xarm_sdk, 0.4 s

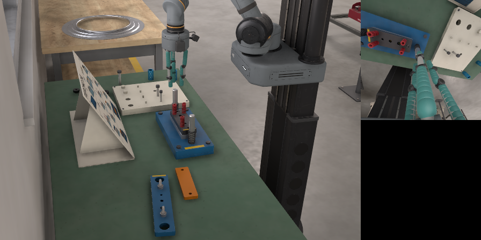R 381 -32 173, 1 0 -100, 90 -43 1, 34. Base. Camera 685 1518 879, -18 -86 -48, -98 20 1
arm.set_servo_cartesian([380.8, -32.1, 173.3, 179.7, -0.2, 64.5])
arm.set_gripper_position(225)
base.move(0.0, 0.0, 0.0)

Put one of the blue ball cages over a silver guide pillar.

arm.set_servo_cartesian([364.3, -125.6, 172.2, 180.1, -0.5, 58.5])
arm.set_gripper_position(245)
